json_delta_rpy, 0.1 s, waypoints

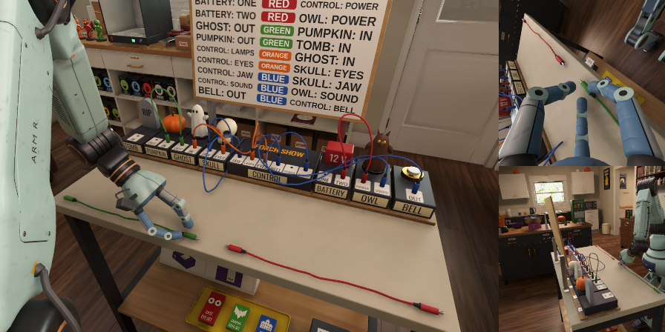R 318 69 33, 0 -74 -67, 2 67 -74, 22, tips 0 -19 147, 17 10 147, -17 10 146. Base. Camera -41 -224 491, 77 30 -56, 36 -93 0

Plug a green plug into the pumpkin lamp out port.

{"arm": {"position": {"x": 0.0, "y": -4.2, "z": -2.0}, "rotation": {"roll": 0.0, "pitch": 0.0, "yaw": 0.2}, "thumb": {"thumb_x": 0.0, "thumb_y": -0.6, "thumb_z": 0.1}, "index": {"index_x": 0.7, "index_y": 0.4, "index_z": 0.1}, "middle": {"middle_x": -0.3, "middle_y": 0.3, "middle_z": 0.2}}, "base": {"forward": -0.3, "left": -0.3, "turn_left": 0.0}}
